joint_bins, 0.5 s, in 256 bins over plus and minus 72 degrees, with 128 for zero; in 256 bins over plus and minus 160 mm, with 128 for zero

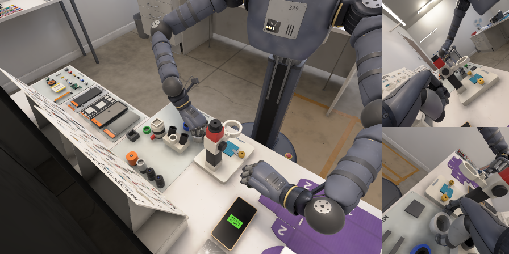R joints 51 47 -74 99 88 -52 -45, 470 -124 39, -1 0 -100, 10 100 0, 52, tips 15 12 124, 24 79 125, 6 79 125, -10 40 62, -21 39 56. L joints 64 29 -62 43 131 -90 -98, 595 152 148, -12 -49 -87, 21 84 -50, 0, tips 21 -44 80, 17 -48 124, 6 -44 74, -10 -40 66, -22 -39 60. Torso joints 742. Base. Camera 942 232 754, -50 -42 -75, -59 80 -5

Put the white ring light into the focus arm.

143 132 132 143 132 115 145 99 128 129 128 128 127 128 128 127 128 128 128 126 128 128 126 128 128 128 128 128 128 128 0 128 128 128 128 128 128 128 128 128 128 128 128 128 128 128 128 128 128 128
